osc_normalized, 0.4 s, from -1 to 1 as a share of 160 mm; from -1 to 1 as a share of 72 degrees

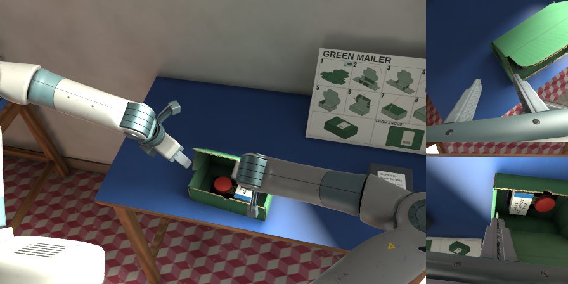R 594 -192 144, 51 -1 -86, 6 100 3, 2. L 585 63 183, 38 -10 -92, -42 -90 -7, 65. Base. Camera -36 -312 1080, 59 25 -76, 32 -94 -6

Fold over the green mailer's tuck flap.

[0.000, 0.000, 0.000, 0.000, 0.000, 0.000, 1.00, 0.015, 0.006, 0.023, 0.113, 0.096, -0.404, -0.53, 0.000, 0.000, 0.000]
